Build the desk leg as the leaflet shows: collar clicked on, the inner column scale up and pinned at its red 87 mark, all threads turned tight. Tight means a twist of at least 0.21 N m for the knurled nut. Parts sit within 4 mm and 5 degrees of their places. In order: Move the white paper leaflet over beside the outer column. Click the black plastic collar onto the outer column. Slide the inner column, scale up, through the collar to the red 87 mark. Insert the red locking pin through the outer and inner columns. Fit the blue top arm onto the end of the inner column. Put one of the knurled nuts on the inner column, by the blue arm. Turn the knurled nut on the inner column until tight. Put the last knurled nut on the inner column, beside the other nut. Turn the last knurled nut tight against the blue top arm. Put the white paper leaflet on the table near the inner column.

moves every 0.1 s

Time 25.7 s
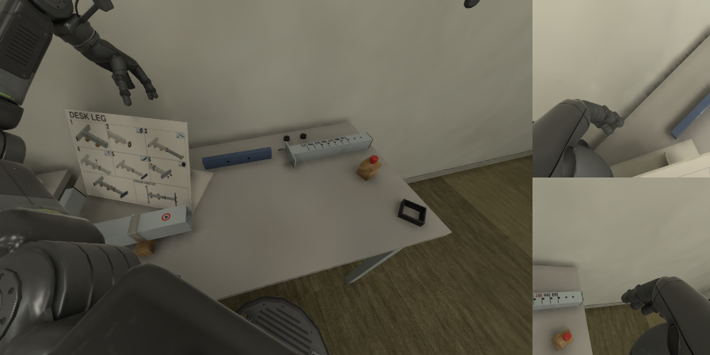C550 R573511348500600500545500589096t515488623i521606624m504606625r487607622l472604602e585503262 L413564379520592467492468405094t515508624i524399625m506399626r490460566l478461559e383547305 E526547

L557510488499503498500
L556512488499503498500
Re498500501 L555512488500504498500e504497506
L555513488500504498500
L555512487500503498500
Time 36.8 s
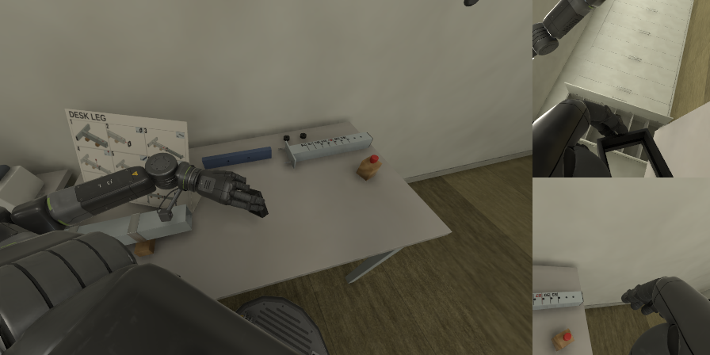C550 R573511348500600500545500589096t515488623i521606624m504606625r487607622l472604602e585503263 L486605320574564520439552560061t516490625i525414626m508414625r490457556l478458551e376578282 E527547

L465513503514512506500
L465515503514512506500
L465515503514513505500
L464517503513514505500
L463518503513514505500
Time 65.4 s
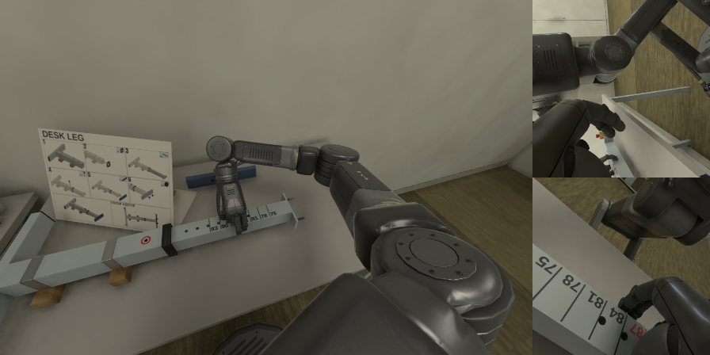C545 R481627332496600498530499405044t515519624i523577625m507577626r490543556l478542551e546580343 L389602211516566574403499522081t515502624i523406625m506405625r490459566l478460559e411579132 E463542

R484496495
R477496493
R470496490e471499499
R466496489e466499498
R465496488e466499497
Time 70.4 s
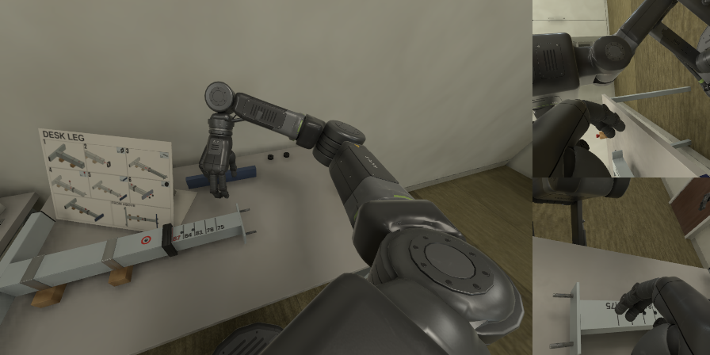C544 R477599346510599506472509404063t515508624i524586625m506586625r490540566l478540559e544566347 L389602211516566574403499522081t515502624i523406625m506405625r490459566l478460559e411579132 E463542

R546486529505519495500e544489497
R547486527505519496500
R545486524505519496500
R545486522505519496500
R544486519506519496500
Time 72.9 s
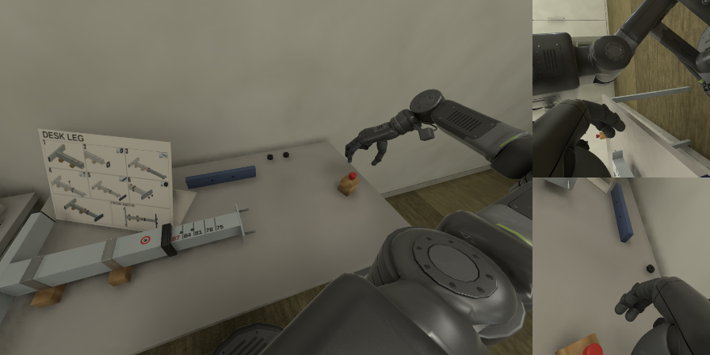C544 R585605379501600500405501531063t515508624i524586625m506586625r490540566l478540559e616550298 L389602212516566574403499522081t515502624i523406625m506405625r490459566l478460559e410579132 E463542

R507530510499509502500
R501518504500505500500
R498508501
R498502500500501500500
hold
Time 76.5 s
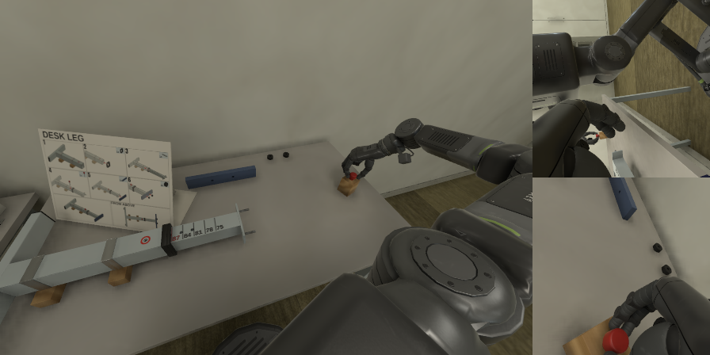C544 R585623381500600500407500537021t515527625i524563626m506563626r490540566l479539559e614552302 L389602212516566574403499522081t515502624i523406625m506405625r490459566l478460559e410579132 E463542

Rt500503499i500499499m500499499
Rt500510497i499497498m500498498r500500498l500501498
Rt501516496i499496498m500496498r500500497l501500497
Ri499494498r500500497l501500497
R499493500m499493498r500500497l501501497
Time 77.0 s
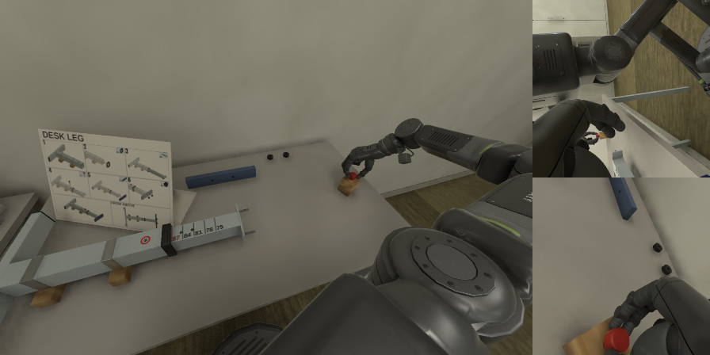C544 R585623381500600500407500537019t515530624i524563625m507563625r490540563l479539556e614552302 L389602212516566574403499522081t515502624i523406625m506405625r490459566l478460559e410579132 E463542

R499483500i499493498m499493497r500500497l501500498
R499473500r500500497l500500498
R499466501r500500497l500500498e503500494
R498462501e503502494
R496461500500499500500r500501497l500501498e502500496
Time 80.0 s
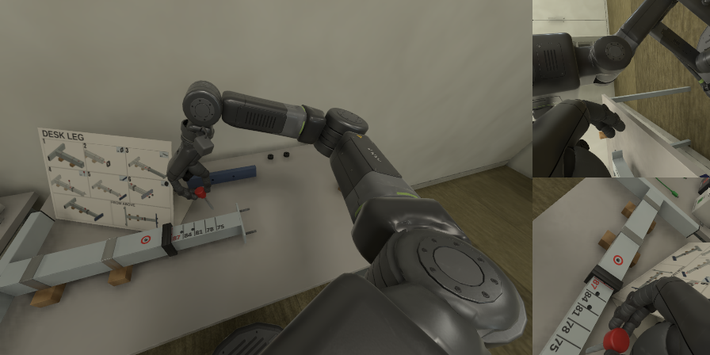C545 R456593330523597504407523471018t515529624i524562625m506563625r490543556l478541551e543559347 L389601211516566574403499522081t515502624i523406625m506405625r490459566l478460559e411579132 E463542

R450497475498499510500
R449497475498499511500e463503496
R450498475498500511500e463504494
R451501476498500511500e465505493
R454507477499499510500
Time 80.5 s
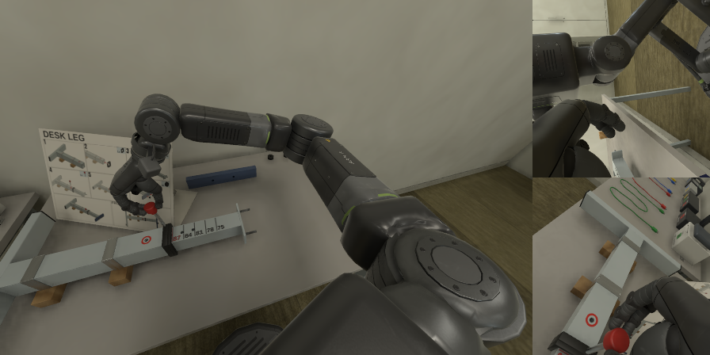C544 R430594318506600500405506470018t515529624i524562625m506563625r490543556l478541551e524562345 L390602211516566574403499522081t515502624i523406625m506405625r490459566l478460559e411579132 E463542

R463511482499499509500
R477514488499500506500
R490512495
R497507499
hold
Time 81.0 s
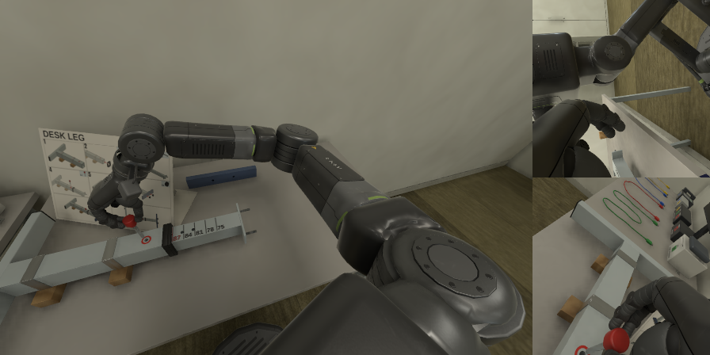C544 R421599313500600500405500470018t515529624i524562625m506563625r490543556l478541551e517566343 L390602212516566574403499522081t515502624i523406625m506405625r490459566l478460559e411579132 E463542

hold
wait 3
R502499501
R503499501
hold
hold
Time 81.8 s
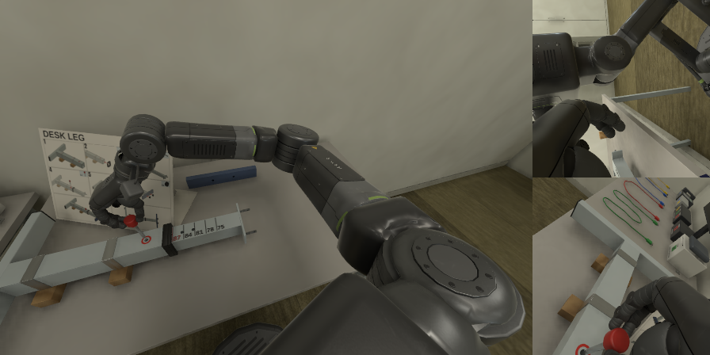C544 R421599314500600500405500470018t515529624i524562625m506563625r490543556l478541551e518566343 L390602211516566574403499522081t515502624i523406625m506405625r490459566l478460559e411579132 E463542

hold
R501503500501500500500
R501506499
R501508499501500500500
R501508499
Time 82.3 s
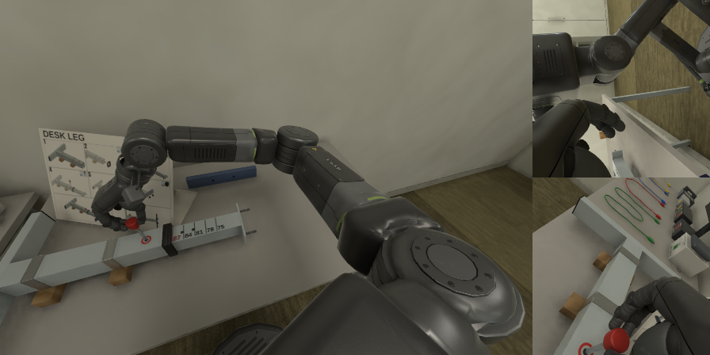C544 R421602313500600501405500470018t515529624i524562625m506563625r490543556l478541551e518567343 L390602211516566574403499522081t515502624i523406625m506405625r490459566l478460559e411579132 E463542

R501508500
R501509501
R500511501
R500514501
R501516500
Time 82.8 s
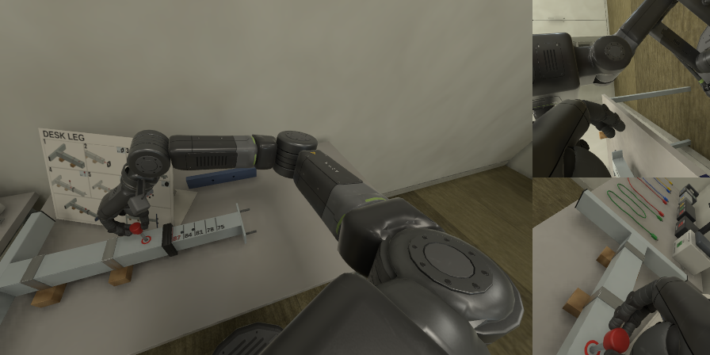C544 R421607313500600501405500470018t515529624i524562625m506563625r490543556l478541551e518570343 L390602211516566574403499522081t515502624i523406625m506405625r490459566l478460559e411579132 E463542

R501517501
R501517501
R501517501
R501516500
R501513500
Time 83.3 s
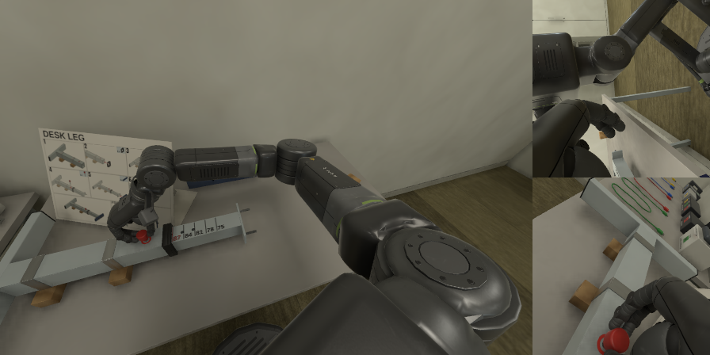C544 R421615313500600501405500470018t515529624i524562625m506563625r490543556l478541551e519575342 L390602211516566574403499522081t515502624i523406625m506405625r490459566l478460559e411579132 E463542

R501507501
R500503501
hold
hold
R501500500
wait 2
Rt500507498i499497499m500497499
Rt500499500i500499500m500499500
R501500501i500501500m500501500
Rt500499500i500502500m500502500
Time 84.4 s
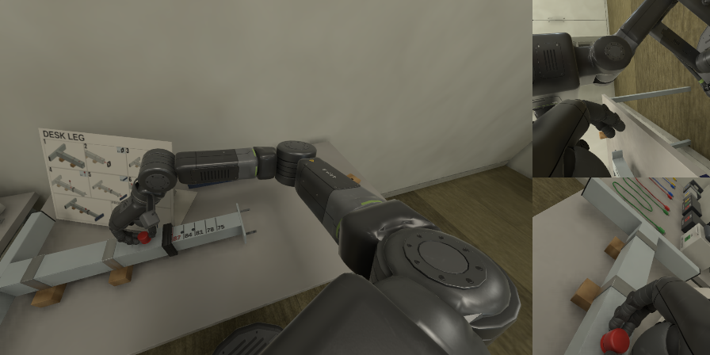C544 R421617313500600501405500470021t515528624i523563625m506563625r490543556l478541551e519576341 L390602212516566574403499522081t515502624i523406625m506405625r490459566l478460559e411579132 E463542

Rt500499500i500503500m500503500
Rt500497500i500503500m500503500
Rt500492500i500508500m500508500r500498503l500499502
Rt500493500r500499503l501498505
Ri500506500r500498506
Rm500502500r500500504l500499502
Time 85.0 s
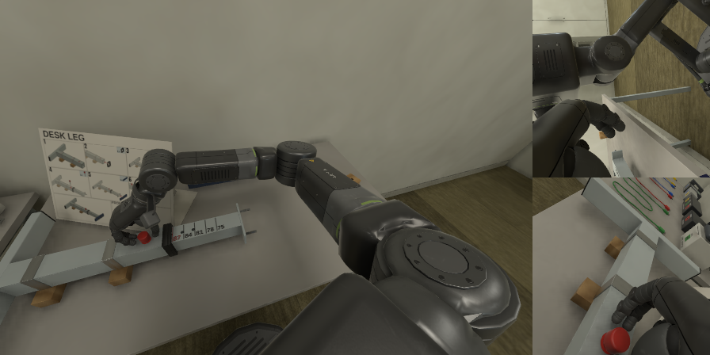C544 R421618313500600501405500470038t515520624i523573625m506573625r490542560l479539555e519576341 L390602211516566574403499522081t515502624i523406625m506405625r490459566l478460559e411579132 E463542

R501494500r500500502l500500502e499493502
R501484500r500500502
R502475502500502501500r500500502
R505470503500504501500r500500502l500500502
R514476508499508503500r500500502
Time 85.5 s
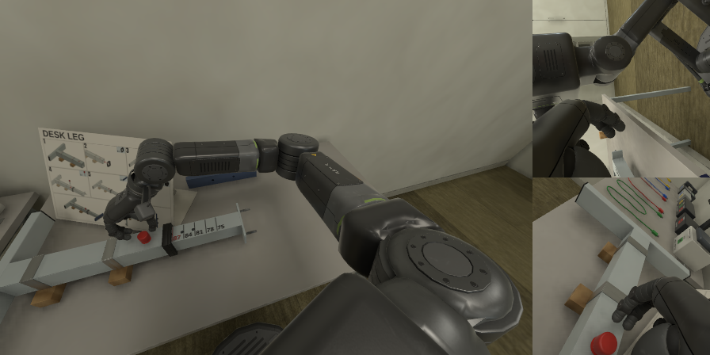C544 R422611313499600501404499471039t515519624i524574625m506573625r490541563l478539557e520571343 L390602211516566574403499522081t515502624i523406625m506405625r490459566l478460559e411579132 E463542

R524487513498512505500
R534501519497516508500r500499501l501500501
R537509521497517509500r500499501
R538511523497518509500
R536511522497517509500
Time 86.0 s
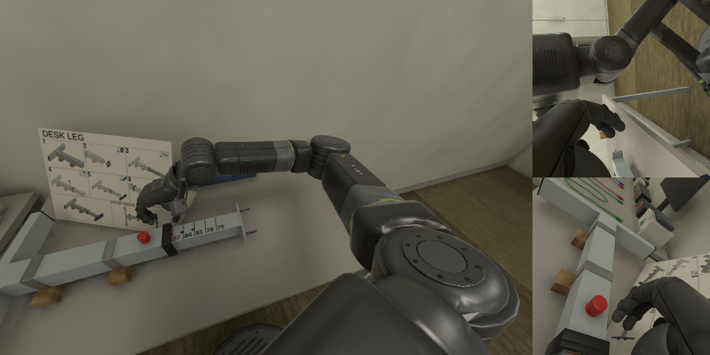C545 R436609322486599499401486498039t515519624i524574625m506573625r490540566l479539559e542575345 L390601211516566574403499522081t515502624i523406625m506405625r490459566l478460559e411579132 E463542

R533510523497517509500
R530507523496517508500
R527503523495517508500e541502491
R524499523494517507500
R521496524494517507500
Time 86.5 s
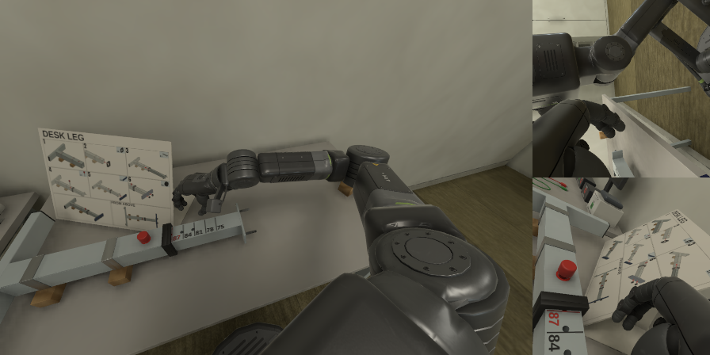C545 R449612331473596499407474525039t515519624i524574625m506573625r490540566l479539559e564578341 L389602211516566574403499522081t515502624i523406625m506405625r490459566l478460559e411579132 E463542

R518493525493517506500
R515492527493517504500
R513491529492517503500
R511491532491517502500
R510491536491518501500
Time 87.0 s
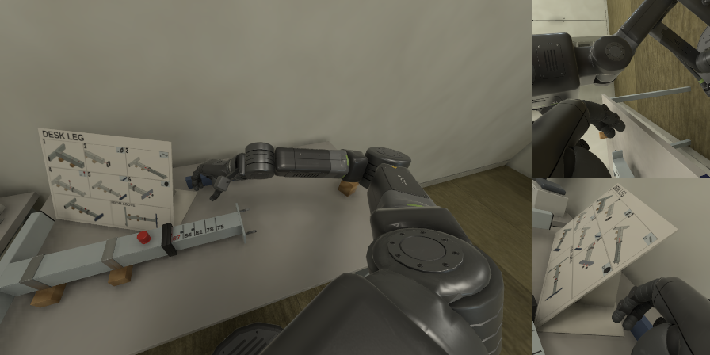C544 R458607346464593496422473557039t515519624i524574625m506573625r490540566l479539559e573577338 L389602211516566574403499522081t515502624i523406625m506405625r490459566l478460559e411579132 E463542

R509492539491518500500
R508493543491517499500
R508497547490517498500
R507500551491517498500
R507506553491517497500e486497506
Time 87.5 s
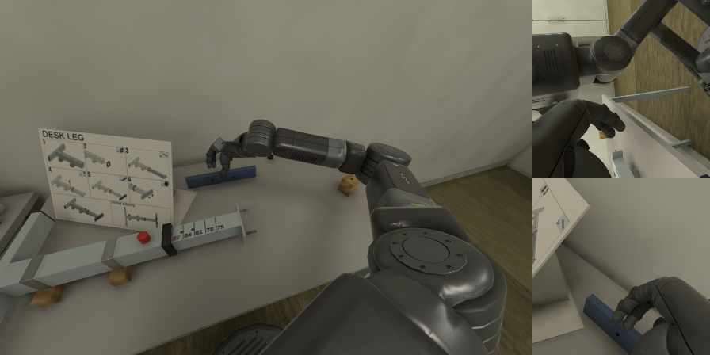C544 R461605365463593492441484579039t515519624i524574625m506573625r490540566l479539559e571575339 L389602211516566574403499522081t515502624i523406625m506405625r490459566l478460559e410579132 E463542

R505511553492517497500e482499507
R503518550492517497500e479503506
R500526542493517498500e478509504
R498528530495514498500
R497525517498510499500
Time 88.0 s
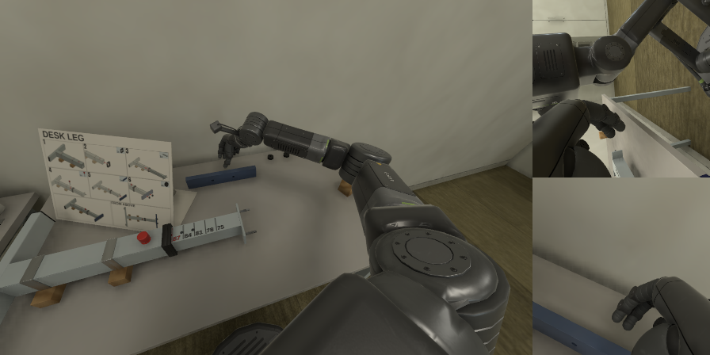C545 R463615389464593489467499595039t515519624i524574625m506573625r490540566l479539559e561578341 L389602211516566574403499522081t515502624i523406625m506405625r490459566l478460559e411579132 E463542

R497517507500505500500
R499509502500503500500
hold
hold
R500500500
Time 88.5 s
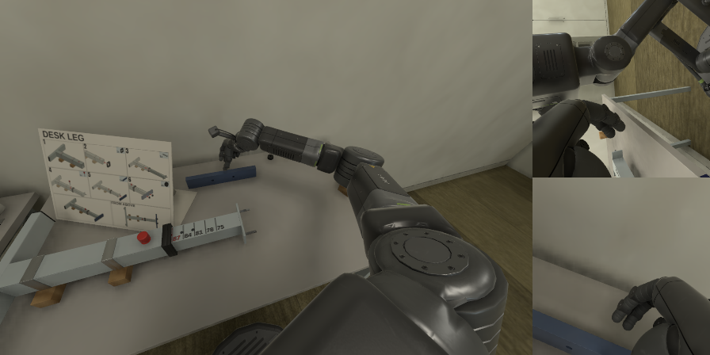C545 R462620391464593490473500596039t515519624i524574625m506573625r490540566l479539559e559580341 L389602211516566574403499522081t515502624i523406625m506405625r490459566l478460559e411579132 E463542

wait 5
R499500500
hold
hold
hold
R499508501t500502500i500498500m500498500
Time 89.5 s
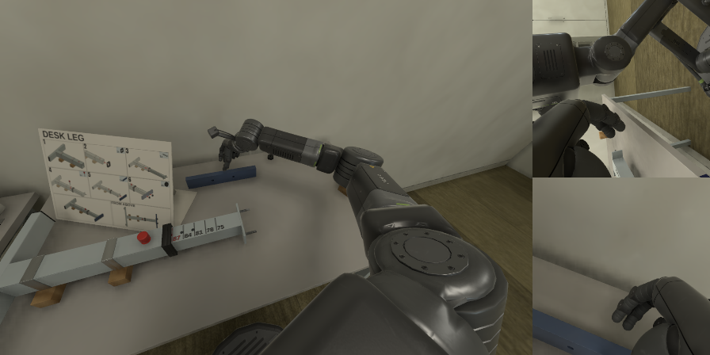C545 R462620391464593490473500596039t515519624i524574625m506573625r490540566l479539559e559580341 L389602211516566574403499522081t515502624i523406625m506405625r490459566l478460559e411579132 E463542

R496517501t500503500i500499500m500499500
R494525501t501507499i500497500m500497499r500500498l500500499
R494526502t500500501i500501500m501500500r500500501l500500501
R495524502t500504500i500498500m500497500r500500499l500500499
R496518502500500501500t500499501m500500501r500500501l500500501
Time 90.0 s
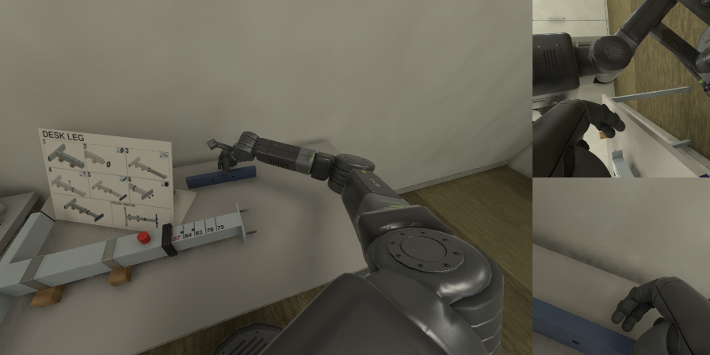C545 R459631391464593490472500596032t515524624i524572625m506570625r490540565l479539559e556585340 L389602211516566574403499522081t515502624i523406625m506405625r490459566l478460559e411579132 E463542

R497511501t500505499i500497500m500498500l501500500
R499505500t500498500i500500501m500501500l500500501
Ri500501500
Rm500501500
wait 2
Rt500503500i500498500m500497500
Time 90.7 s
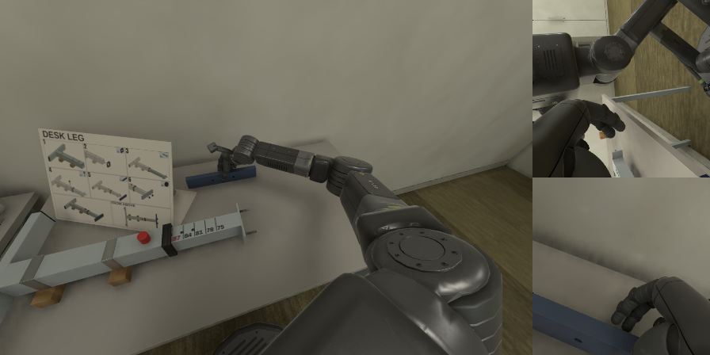C544 R458633391464593490472499596034t515523624i524571625m506571625r490540566l478539560e555586340 L389602211516566574403499522081t515502624i523406625m506405625r490459566l478460559e411579132 E463542

Rt500505500i500496500m500495500
hold
Rt500504500i500496500m500495500
Rt500504500i500496500m500495500
Rt500504500i500496500m500495500
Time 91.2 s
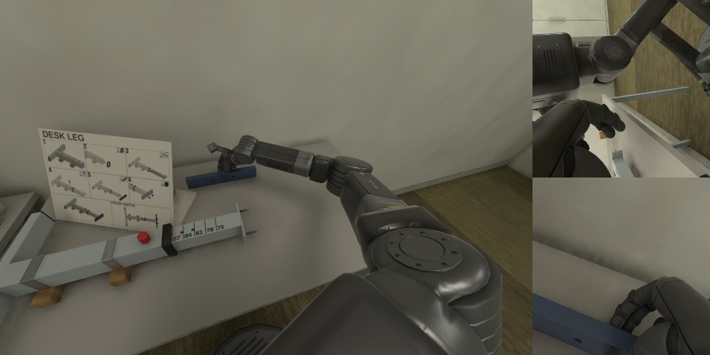C545 R458633391464593490472499596021t515529624i524566625m506564625r490540566l478539560e555586340 L389602211516566574403499522081t515502624i523406625m506405625r490459566l478460559e411579132 E463542

Rt500504500i500496500m500499500
Rt500504500i500496500
Rt500501500i500500499m500498499
Rt500508498i499497499m500494498r500500499l501500499
Rt501516494i499493497m500490496r500500497l501500497
Rt502521492i499490497m499489495
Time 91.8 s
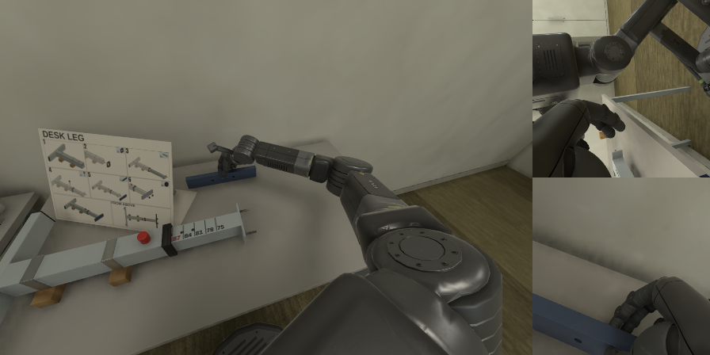C545 R458633391464593490472500596015t515532624i524563625m507563625r490540564l479539558e555586340 L389602211516566574403499522081t515502624i523406625m506405625r490459566l478460559e411579132 E463542

R500498500r500500497l501500497
R500489500m499489496r500500497l501500497
R500477501500499500500i498490497r500500497
R502463501500496500500r500500497l500500498e506482506
R506457498500492500500r500500497l500500498e510478506
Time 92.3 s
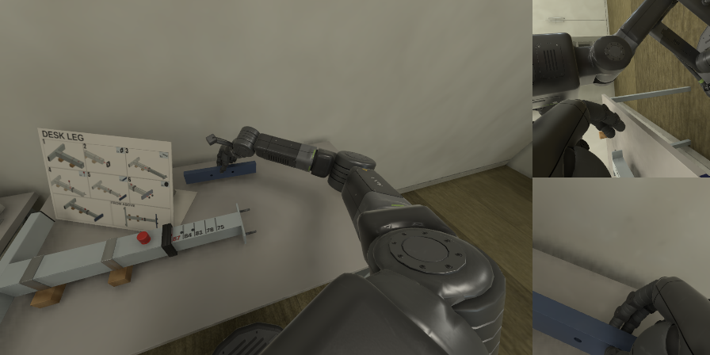C545 R459624391464593489469500595015t515533624i523562625m506562626r490540560l479539554e556583340 L389602211516566574403499522081t515502624i523406625m506405625r490459566l478460559e411579132 E463542

R514459494500487501500
R521464489499482501500r500501498l500501498
R528475485499480501500
R530482483499480501500
R531488481499480501500r499501499l500501499
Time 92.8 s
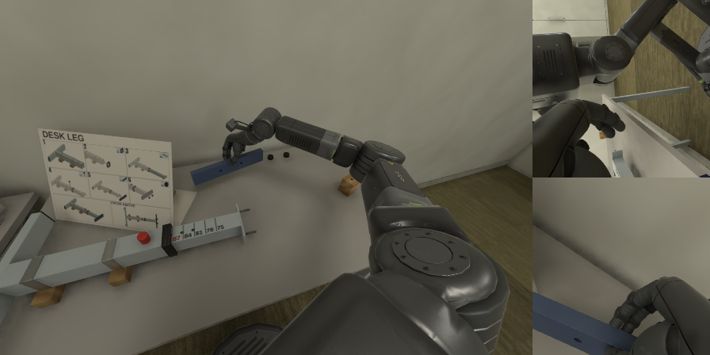C545 R470611384468592478442500582015t515533624i523562625m506562626r491541557l479540552e568575340 L389602211516566574403499522081t515502624i523406625m506405625r490459566l478460559e410579132 E463542

R530490480499480501500
R528491480499480501500
R525491480499480501500r500501499l500501499
R523490480499480501500
R521491479499480501500
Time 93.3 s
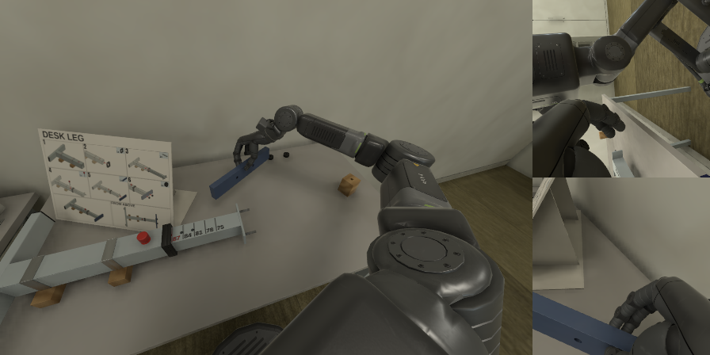C545 R483607373476591467418499557015t515533624i523562625m506562626r490542556l478542551e580572335 L389602211516566574403499522081t515502624i523406625m506405625r490459566l478460559e410579132 E463542

R521492479500480501500
R520494478500480500500
R519496478500480500500
R519499477500480500500
R519503476501480500500
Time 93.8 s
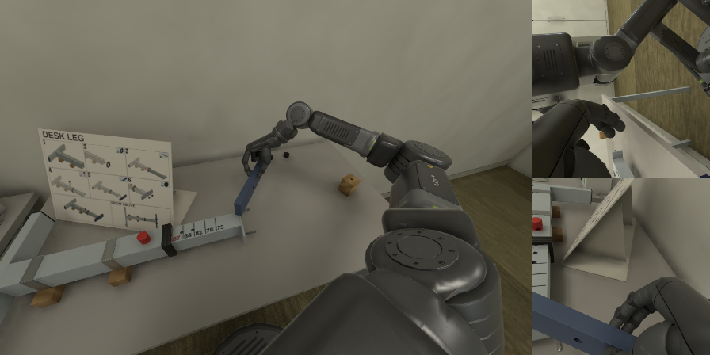C545 R494606362488592462404498526015t515533624i523562625m506562626r490542556l478542550e586570332 L389602211516566574403499522081t515502624i523406625m506405625r490459566l478460559e410579132 E463542

R519506474501480500500
R519511473501480499500
R518515472500480499500e508496495
R514520471500480499500
R509523470501480499500
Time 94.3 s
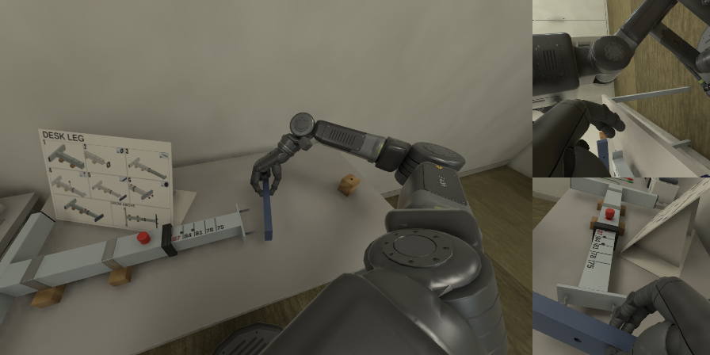C544 R502612349500592462400499496015t515533624i523562625m506562626r490542556l478542550e590569330 L389602211516566574403499522081t515502624i523406625m506405625r490459566l478460559e410579132 E463542

R498527471501481499500
R489526474500483500500
R483521481500487500500
R484513490500492500500
R489506496
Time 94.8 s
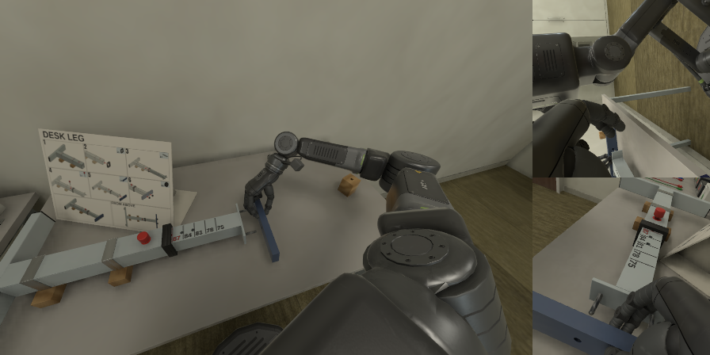C544 R498625338511593464405499470015t515533624i523562625m506562626r490542556l478542550e584576332 L389602211516566574403499522081t515502624i523406625m506405625r490459566l478460559e410579132 E463542

hold
hold
hold
R496498499500500502500
R493499497500500504500
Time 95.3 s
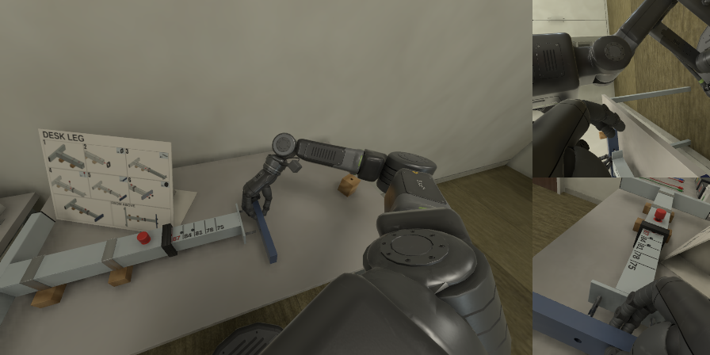C544 R496625337509593464405498470015t515533624i523562625m506562626r490542556l478542550e583577332 L389602211516566574403499522081t515502624i523406625m506405625r490459566l478460559e410579132 E463542

R490499496
R489499496
R489498497
R491498498
hold
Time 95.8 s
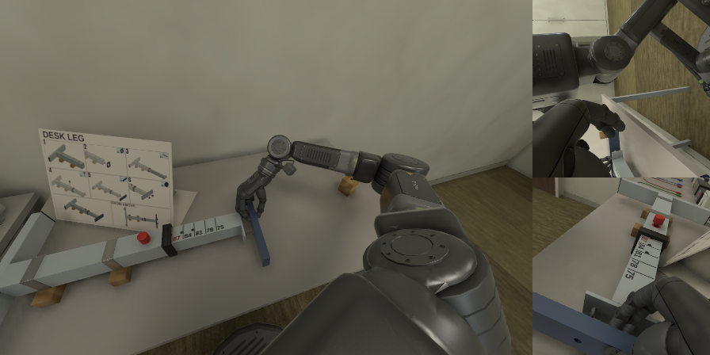C544 R492625335508593464405496470015t516532624i523562625m506561625r490542556l478542550e581578333 L389602211516566574403499522081t515502624i523406625m506405625r490459566l478460559e410579132 E463542

R497499500
hold
Rt501521493i499492498r500501500
hold
hold
